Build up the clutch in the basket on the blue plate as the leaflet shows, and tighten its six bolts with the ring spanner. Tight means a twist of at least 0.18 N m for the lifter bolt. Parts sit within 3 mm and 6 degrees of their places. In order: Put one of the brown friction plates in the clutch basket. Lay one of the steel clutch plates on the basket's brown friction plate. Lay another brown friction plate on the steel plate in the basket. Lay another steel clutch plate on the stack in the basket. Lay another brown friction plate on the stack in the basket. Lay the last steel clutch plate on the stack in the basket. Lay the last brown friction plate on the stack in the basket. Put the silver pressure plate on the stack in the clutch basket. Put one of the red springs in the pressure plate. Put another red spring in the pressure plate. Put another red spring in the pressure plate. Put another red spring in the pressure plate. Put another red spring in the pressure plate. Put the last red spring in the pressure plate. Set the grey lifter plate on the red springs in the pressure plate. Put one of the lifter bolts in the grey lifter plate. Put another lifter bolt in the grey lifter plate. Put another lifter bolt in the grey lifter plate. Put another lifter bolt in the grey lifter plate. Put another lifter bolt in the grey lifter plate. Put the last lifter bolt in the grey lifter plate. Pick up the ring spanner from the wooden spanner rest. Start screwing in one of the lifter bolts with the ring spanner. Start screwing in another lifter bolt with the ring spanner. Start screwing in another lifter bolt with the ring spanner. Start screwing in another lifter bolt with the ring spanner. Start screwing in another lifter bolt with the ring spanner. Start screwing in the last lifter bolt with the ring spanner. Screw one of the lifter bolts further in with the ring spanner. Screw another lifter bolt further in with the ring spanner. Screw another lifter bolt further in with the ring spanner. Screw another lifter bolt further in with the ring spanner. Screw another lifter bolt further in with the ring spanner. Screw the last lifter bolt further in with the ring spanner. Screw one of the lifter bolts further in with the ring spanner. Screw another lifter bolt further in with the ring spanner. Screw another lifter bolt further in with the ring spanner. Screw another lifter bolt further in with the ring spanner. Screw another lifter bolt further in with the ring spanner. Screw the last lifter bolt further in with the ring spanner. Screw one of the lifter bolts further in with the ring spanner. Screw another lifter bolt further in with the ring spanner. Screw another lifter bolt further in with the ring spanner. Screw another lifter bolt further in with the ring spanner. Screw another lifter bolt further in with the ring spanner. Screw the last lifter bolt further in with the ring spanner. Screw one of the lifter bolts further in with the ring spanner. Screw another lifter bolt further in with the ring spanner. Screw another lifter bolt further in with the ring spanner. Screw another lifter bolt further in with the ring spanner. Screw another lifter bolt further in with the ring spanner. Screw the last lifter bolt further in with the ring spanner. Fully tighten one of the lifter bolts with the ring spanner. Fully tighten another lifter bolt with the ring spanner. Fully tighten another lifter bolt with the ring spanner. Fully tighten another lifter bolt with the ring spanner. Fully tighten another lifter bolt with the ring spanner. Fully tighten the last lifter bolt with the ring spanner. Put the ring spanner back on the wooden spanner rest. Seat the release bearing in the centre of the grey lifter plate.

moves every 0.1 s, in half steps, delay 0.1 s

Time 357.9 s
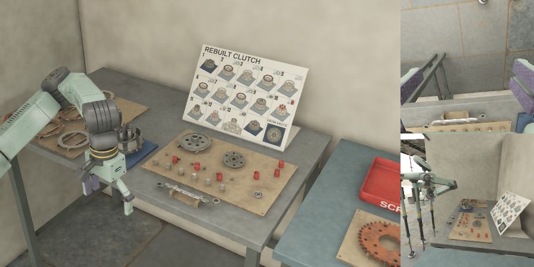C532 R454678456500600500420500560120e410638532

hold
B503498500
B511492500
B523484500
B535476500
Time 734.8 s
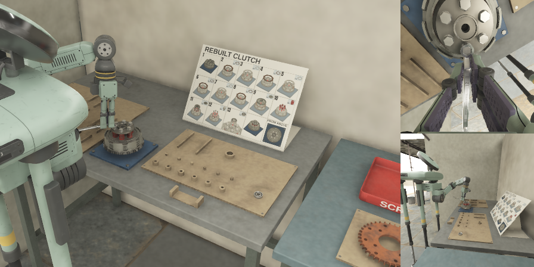C532 R432681558493599484526487404010e353643541

R510500529501624497500e528476515
R515498526501622497500e526490520
R522498520501624497500e522492516
R526498516501624497500e518488509
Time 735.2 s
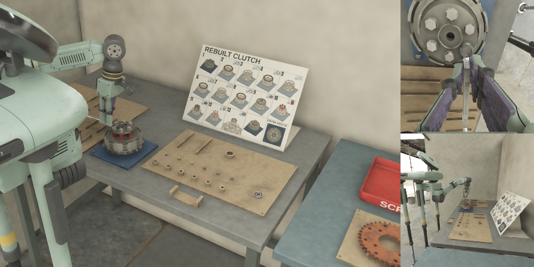C532 R433681563484598493453486413010e357641544

R530500510500626496500e515502512
R531500504498624496500e506504508
R530500498498624496500e502512508
R531498491499626498500e497512504
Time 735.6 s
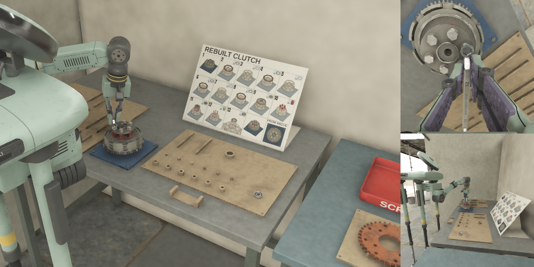C532 R438681565485599508403487481010e360640546

R528498485497624499500e487510496
R524500481496624497500e487522497
R518500482495604498500e483516493
R513498486496580500500e489514497
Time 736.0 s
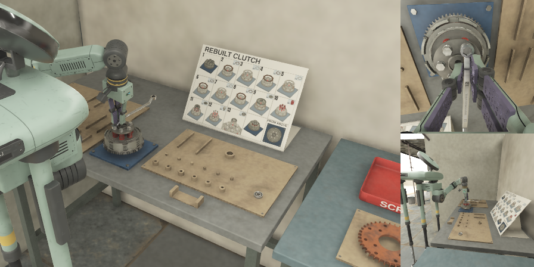C532 R443681563498599517428487568010e357644545

R507492492498544501500e496504497
R503484496500510500500
R500484504499478498500
R498492510499454498500
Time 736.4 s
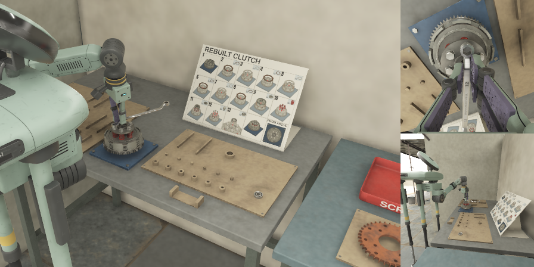C532 R444679562500599517440487579010e357644545

R495498516500424500500e517462494
R491498518500396500500e522470504
R489500517500382500500e524484512
R487500514500380500500e519498515
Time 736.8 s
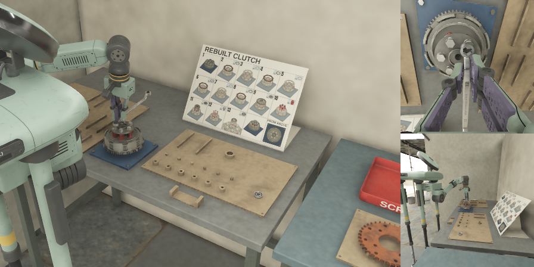C532 R442679565491599513406488531010e360637544

R486500507502378499500e514498511
R487498502502378499500e507498505
R487498496502378499500e504500503
R489500492500380500500e499502498
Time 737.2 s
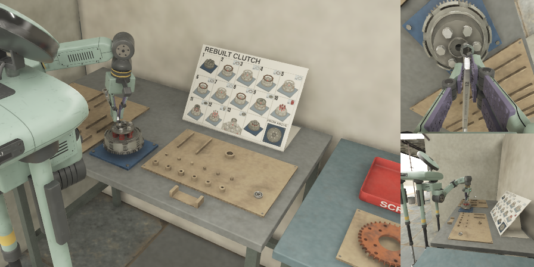C532 R439679566484599501421488440010e363637546

R494500488500378500500e494504496
R499500485500380500500e489502492
R504500482500378500500e486504491
R508500480500378500500e485510492
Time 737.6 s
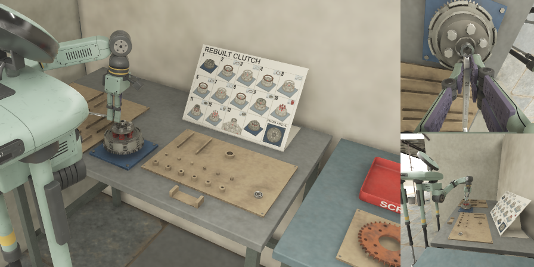C532 R439679563490599488496488401010e361637545

R515498481500380500500e486506489
R519498481500378500500e484502486
R526498485498378501500e486504489
R528500488498380501500e488508495
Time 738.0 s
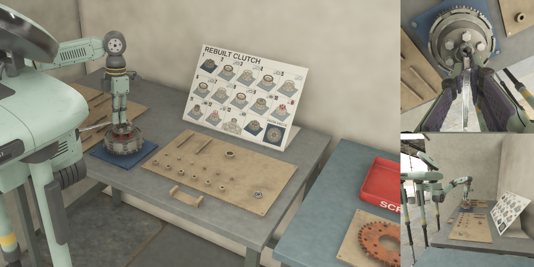C532 R442679560501599485564488424010e358638543

R532500492498382501500e494498492
R534500496500384500500e495494491
R535498502500386504500e508492503
R539498509498384510500e524494521
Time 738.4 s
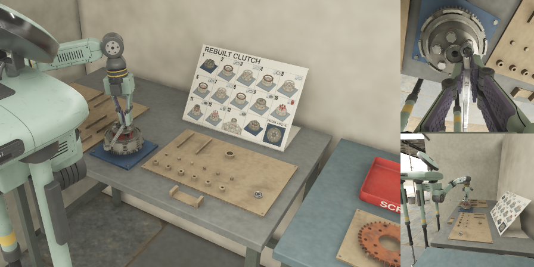C532 R449679559512599490599488498010e356638541

R537500515495384512500e538500534
R530500518491382514500e537500533
R522500520489390513500e534504532
R515502520488412511500e528496519
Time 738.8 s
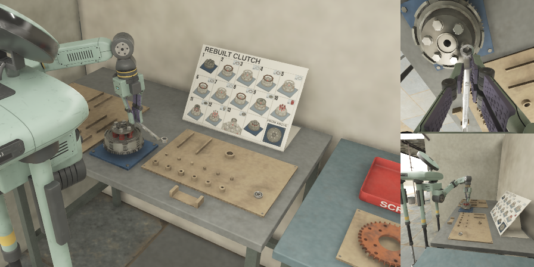C532 R455679562509599495569497572010e362637546

R508506516490444507500
R502506508495474503500
R499504498
R496502493501500497500
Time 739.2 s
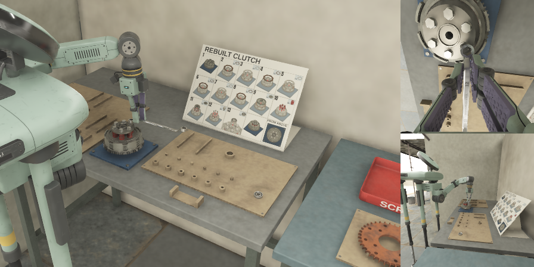C532 R457680564507599492541504591010e367636549

R495502491510500493500
R496504488525500487500
R497504490527500486500
R499500494515500490500
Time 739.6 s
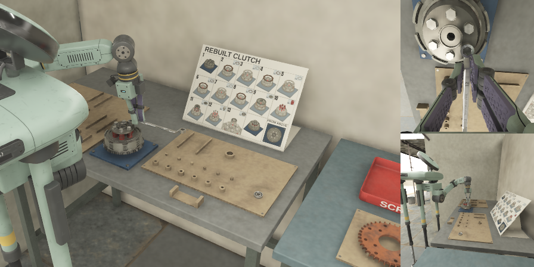C532 R456680563512599504541491591010e362636546

hold
hold
R495500496498524501500
R489502492498552501500
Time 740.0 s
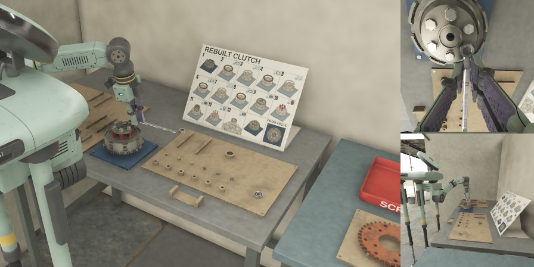C532 R456680563515599508541487590010e359636543

R483502489498586501500e491570531
R476502488498608501500e497584538
R474500493500620500500e507584539
R472500499500620500500e507548523
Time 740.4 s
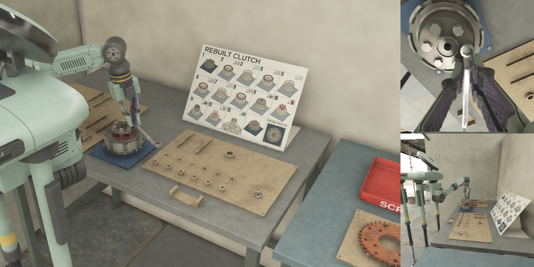C532 R452681560516599496591486538010e359653550

R473500505501618502500e507510510
R476500510501616502500e507472496
R479500515501620502500e512462496
R481500521503618501500e513456495
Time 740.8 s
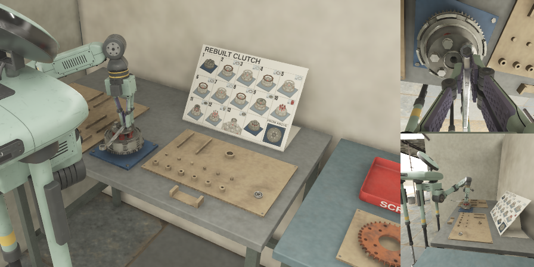C532 R448681560509598485593486466010e359653551

R487500523504618500500e520456499
R491500527504622498500e523460502
R497500529502620499500e527464504
R504500529502624499500e531476511
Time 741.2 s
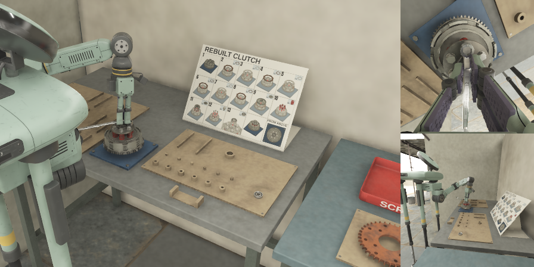C532 R444681565493598484526486404010e364644552

R509500527504624498500e531482513
R515500526503622496500e527480509
R522500520501624497500e523490510
R526500516501622497500e520492508
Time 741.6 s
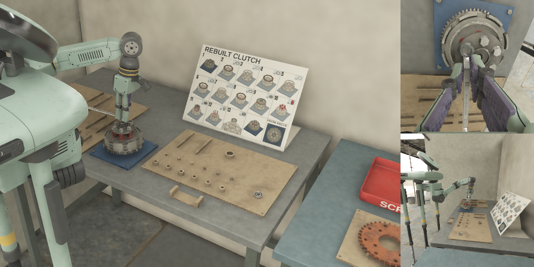C532 R445681569484599493453486413010e369641553

R530500510501626497500e514494506
R531500504501626497500e506498504
R530500498498624496500e502506504
R529500492496624497500e494510501
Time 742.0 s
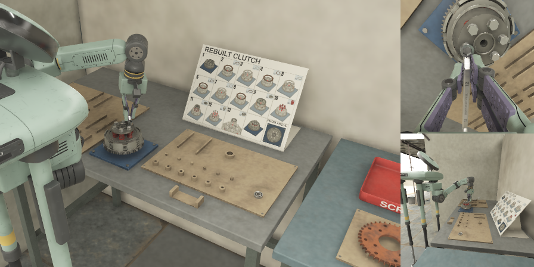C532 R450681572485598509403487481010e372640555

R528500485497626499500e489514501
R524500481497624499500e484518499
R519500481497606499500e487530505
R512500485497582499500e491536509
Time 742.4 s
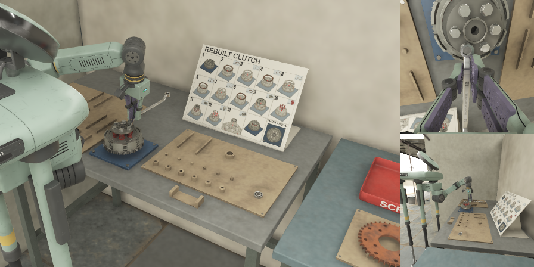C532 R455681570496598517423486563010e370642555

R507494492497546499500
R503486496497514499500
R498484501499482498500
R496492505500456500500
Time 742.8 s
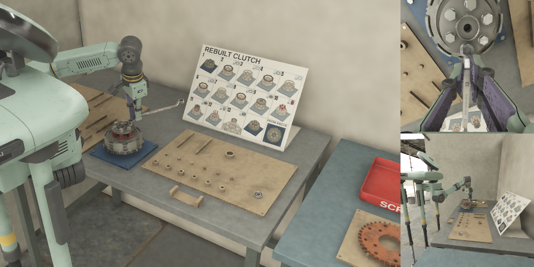C532 R456679569501599516442488580010e369647556

R490498507500426500500
R484500508500400500500
R478500505502386499500e505454479
R474498502502382499500
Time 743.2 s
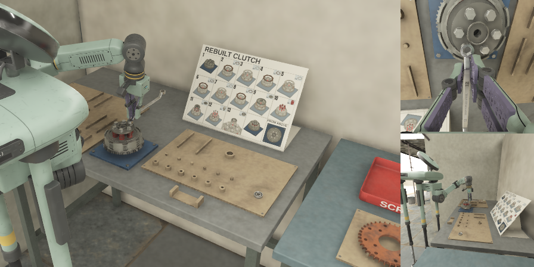C532 R453679570492599514408487536010e370639553

R474498498500380500500e501480488
R475498490500380500500e500502500
R477502485500382500500e493508499
R478500480502380499500e486506494
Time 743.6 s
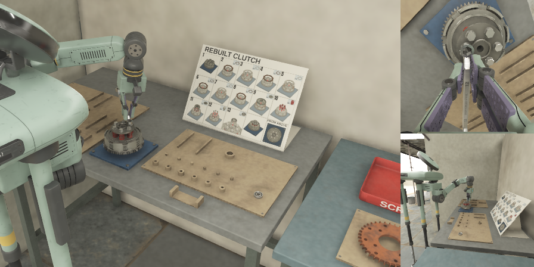C532 R448679569484599501418487445010e370634551

R481498476500378500500e482506491
R486498473500380500500e477504487
R492500471500380500500e476510488
R496500466500378500500e472520490
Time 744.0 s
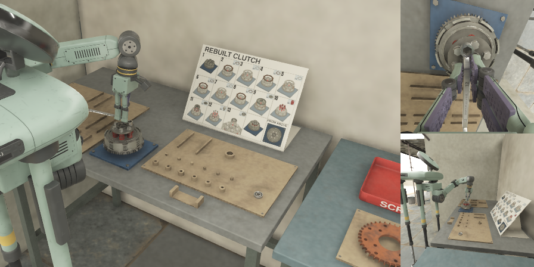C532 R445679563489599489488488401010e365636548

R501500468500380500500e470516486
R505500470498382501500e471504479
R510498472498382501500e474504480
R516498474498382501500e477502481
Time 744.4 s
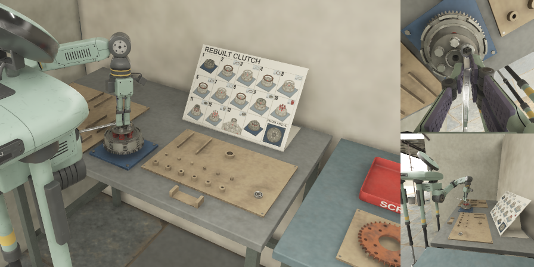C532 R445679558499599484558487420010e361638545

R519500479500384500500e479502481
R522500482500386500500e485500483
R525500487499384503500e495502496
R529498494497384508500e516498514
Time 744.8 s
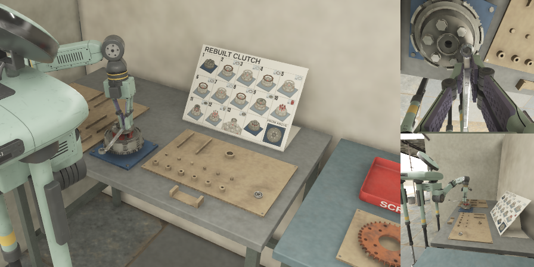C532 R449679553511599489599487488010e356638541

R529498503494384514500e531498529
R528500510491384514500e537498533
R523500518489390514500e537502533
R516502519489412513500e529494521
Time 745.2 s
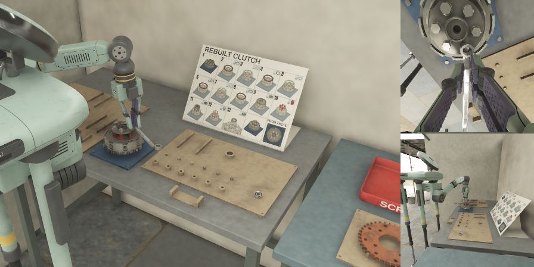C532 R455679554509599494576497565010e361638545

R510504515488442508500e520488508
R504506507493470504500e506490499
R500506500e498498496
R496504493504500498500e490502494
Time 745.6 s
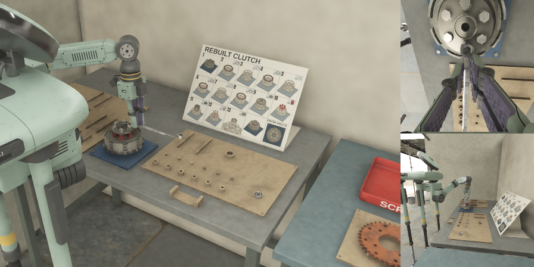C532 R457680557506599491548505588010e365636548

R495502491510500493500e479504486
R495502489521500485500e461510473
R495504491525500483500e460514471
hold
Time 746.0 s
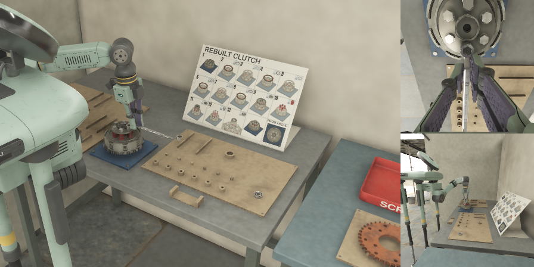C532 R456681555514599505548489587010e359637543

R501500497503500496500
hold
hold
R495500494499524498500
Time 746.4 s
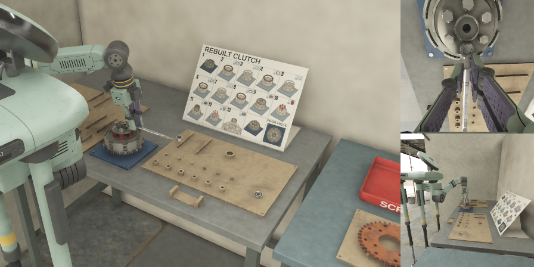C532 R456681555515599506548487587010e358637543

R488500490499554498500
R481502489499586498500
R475502490498608501500e503586541
R473502496499620503500e514582545
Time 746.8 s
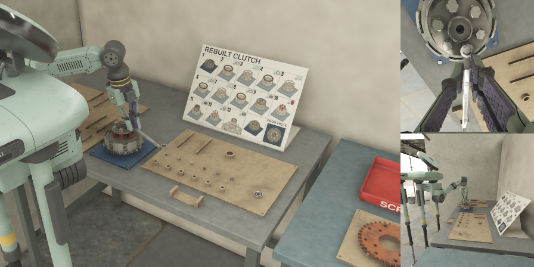C532 R453681553518598499580486558010e357645546

R473500500501618502500e513542525
R474500507501616502500e505498504
R475500513501618502500e502464490
R480500517503616501500e505452488
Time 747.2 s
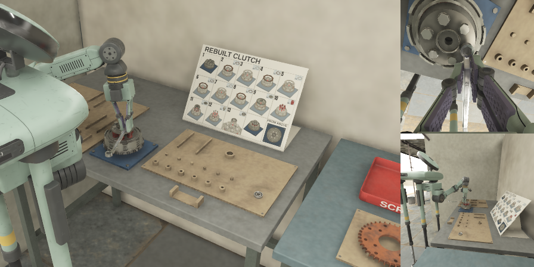C532 R448681553511598486597486479010e359656551

R483500520502616499500e512452492
R488500524504620498500e521452496
R492500529504624498500e528456501
R499500530504624498500e530464507
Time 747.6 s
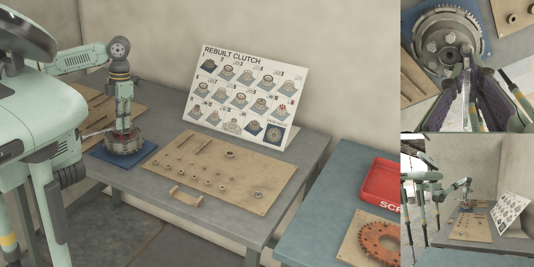C532 R444681557495598483538486409010e362645550

R506500529504620498500e532480515
R512500528503624496500e531482513
R516500523501624497500e527482509
R519500519501622497500e523490510
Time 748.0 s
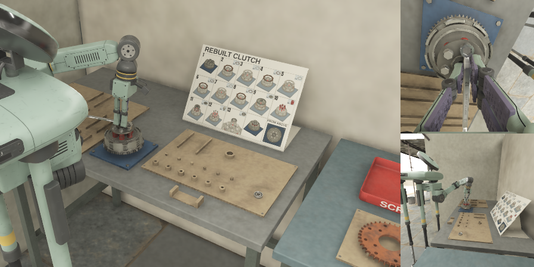C532 R445681562485598491465486407010e367642552

R522500516501624497500e517492507
R526500511501626497500e513496507
R528498506501624497500e507502505
R528498501499624498500e501502502
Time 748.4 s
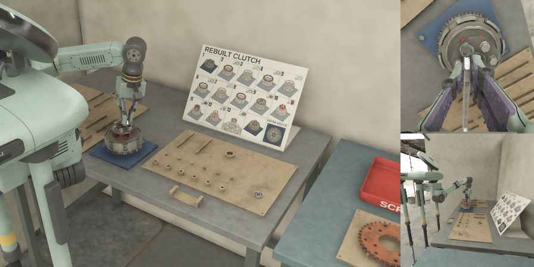C532 R449681565484598506407487467010e370640554

R529498494499624498500e500512504
R524498490500606500500e496516506
R518498491499582498500e491504496
R513498491499564498500e491504496
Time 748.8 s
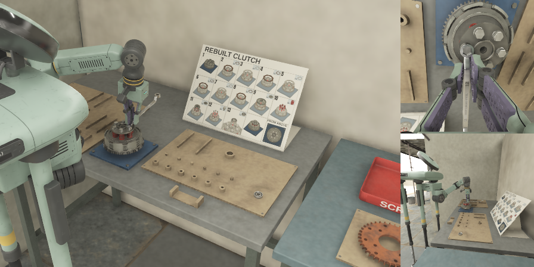C532 R454681564493599515410487543010e370642555

R511498490500554500500
R507498492500542500500
R505498493499528498500
R504498495499518498500
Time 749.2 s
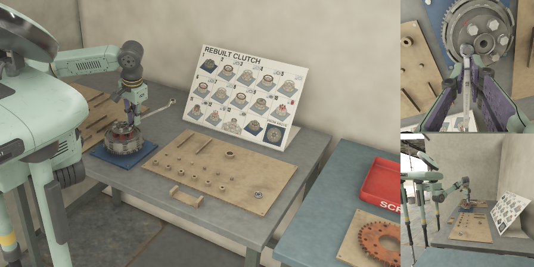C532 R455681563498599517428487568011e369644555

hold
hold
R502498499500500500500
R502498499500494500500
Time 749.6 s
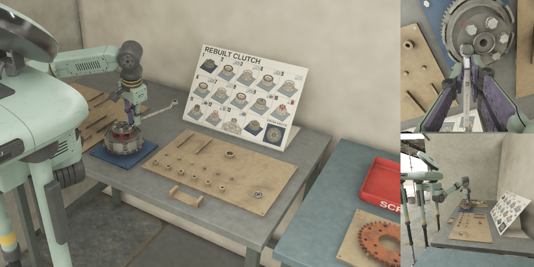C532 R455681563499599517431487571011e369645555

R502490499500494500500
R500482500500492500500
R495486503499474498500
R487494509502450499500
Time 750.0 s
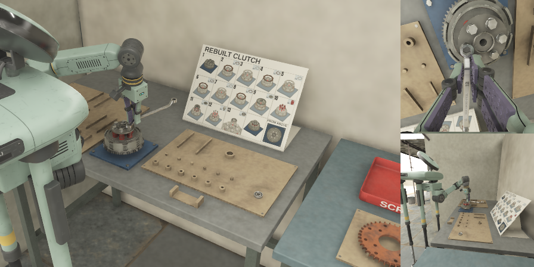C532 R455679563497599516427487567010e370643555

R477498516502418499500
R470498516500396500500
R464498514500382500500e494472480
R463500508500380500500e492492488
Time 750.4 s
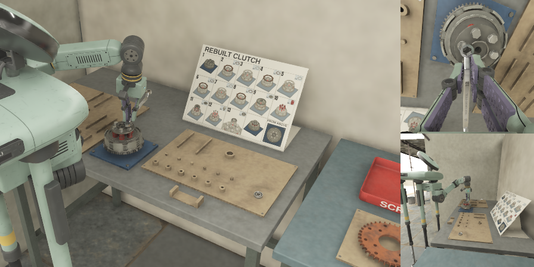C532 R450679566489599512402487513010e369636551

R463500503502378499500e489502492
R465498498502382499500e486502489
R467498492500380500500e479508490
R469500489500378500500e475510486
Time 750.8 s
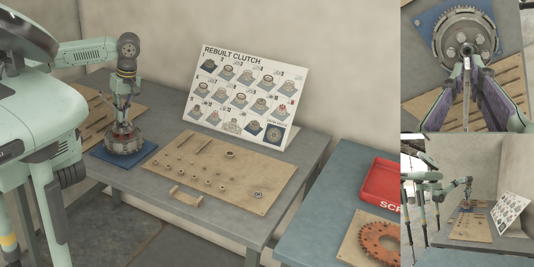C532 R443679566484599500426488434010e366635548

R475500486500378500500e472514485
R479500481500380500500e469512480
R485500480500378500500e469506475
R493500481498380501500e469506475
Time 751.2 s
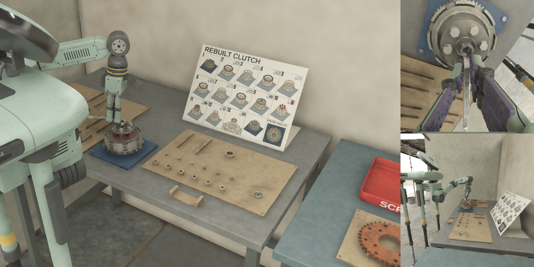C532 R438679562492599486513487402010e358638543

R498498483498380501500e470510477
R501498484500382500500e469506471
R504500487500380500500e473504469
R509500491498380501500e475498468
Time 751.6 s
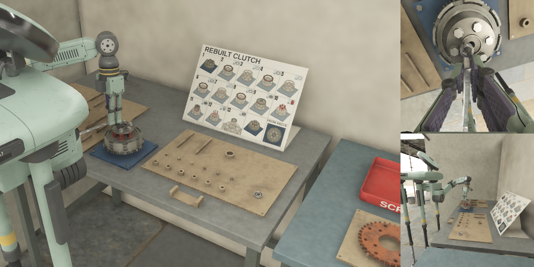C532 R437679559504599484576487437010e353639539

R513500498498380501500e481494472
R515498503498380501500e487494480
R517498507498378505500e500500500
R519498515495378512500e516504523
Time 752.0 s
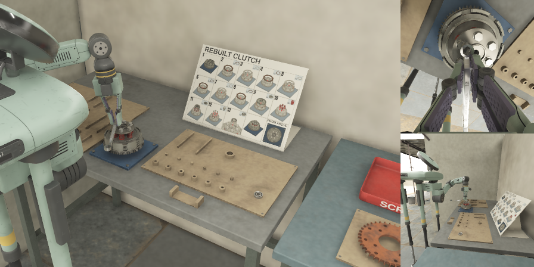C532 R441679559514599494595488528010e349638533

R522500520491382514500e530508541
R521500523489386513500e532498535
R514502522487404509500e530502532
R507504519486430507500e520500521
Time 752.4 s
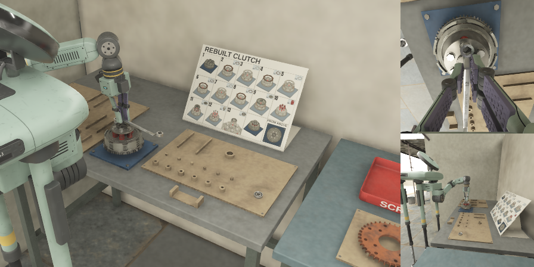C532 R444679563509599496554498584010e354639539

R504506512490460503500e510500511
R501504502
R499502494502498499500
R497502490505500497500
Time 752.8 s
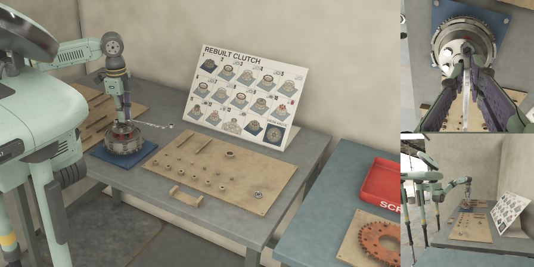C532 R445680565508599493531504595010e356638542

R497502490519500493500
R497504490529500487500
R498500492524500490500
R500500496
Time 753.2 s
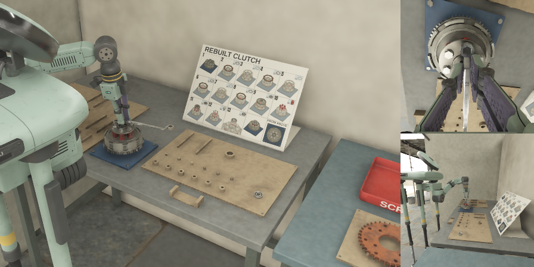C532 R444681563513599508531488594010e352639537

hold
hold
R496500493497524499500
R490502489497552499500
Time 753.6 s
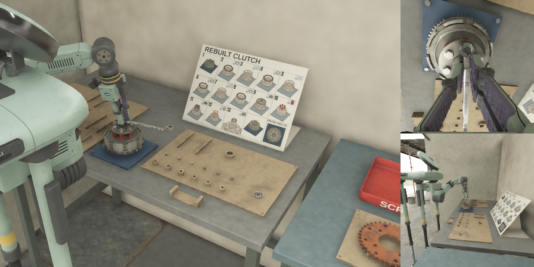C532 R444681563514599510532486594010e350639535

R484502486497582499500e490572528
R479502486498602501500e496574531
R475502490498616501500e499542516
R474500493498618501500e496502497
